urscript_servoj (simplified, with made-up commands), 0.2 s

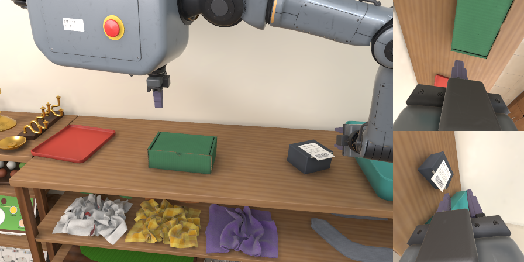R joints 23 83 -95 83 48 19 -7, 406 -546 1054, 87 33 -38, 35 13 93, 41. L joints 74 26 -96 110 -83 -26 94, 399 96 1080, 14 3 -99, -97 -18 -14, 0. Torso joints 654. Base. Camera -686 -445 1544, 85 30 -43, 34 -94 1
right: servoj([0.3996, 1.4564, -1.6503, 1.4454, 0.8455, 0.3329, -0.1270])
right: rq_move(145)
left: servoj([1.2926, 0.4603, -1.6807, 1.9267, -1.4484, -0.4590, 1.6423])
left: rq_move(255)
set_torso([0.654])
set_base([0.000, 0.000, 0.0000])

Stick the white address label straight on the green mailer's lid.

right: servoj([0.3993, 1.4696, -1.6448, 1.4620, 0.8389, 0.3318, -0.1310])
left: servoj([1.3007, 0.4610, -1.6763, 1.9372, -1.4582, -0.4508, 1.6533])
set_torso([0.629])
set_base([0.000, 0.000, 0.0003])
